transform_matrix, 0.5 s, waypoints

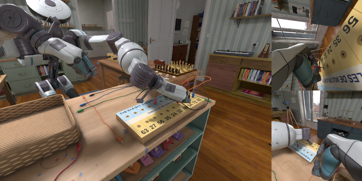R 766 -192 227, 0 48 -88, 100 0 0, 11, tips 24 36 133, 26 81 135, 9 54 93. L 1054 105 68, 2 77 -63, -100 -3 -7, 0, tips 25 -43 134, 27 -69 136, 9 -56 78. Camera 1193 -467 372, -53 74 -41, 82 58 -2
right matrix: 0.005 1.000 0.000 0.766 0.876 -0.004 0.481 -0.192 0.481 -0.003 -0.876 0.227; gripper: 0.011; thumb: 0.024 0.036 0.133; index: 0.026 0.081 0.135; middle: 0.009 0.054 0.093
left matrix: 0.076 -0.997 0.018 1.054 -0.633 -0.034 0.773 0.105 -0.770 -0.070 -0.634 0.068; gripper: 0.000; thumb: 0.025 -0.043 0.134; index: 0.027 -0.069 0.136; middle: 0.009 -0.056 0.078

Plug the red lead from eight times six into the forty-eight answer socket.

right matrix: 0.004 1.000 0.000 0.766 0.876 -0.004 0.482 -0.192 0.482 -0.002 -0.876 0.228; gripper: 0.012
left matrix: 0.075 -0.997 0.019 1.060 -0.635 -0.033 0.772 0.126 -0.769 -0.070 -0.636 0.068; thumb: 0.025 -0.048 0.132; index: 0.028 -0.064 0.134
